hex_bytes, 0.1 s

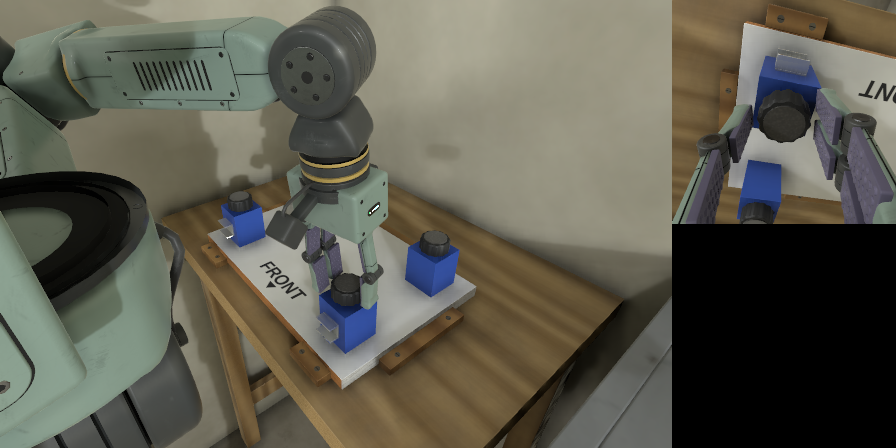R 8 306 353, 7 99 10, -77 -1 64, 49. Base. Camera 410, -1 54 84, 100 2 0

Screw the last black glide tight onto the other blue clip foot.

8037F87FC7A581E54E972800800800
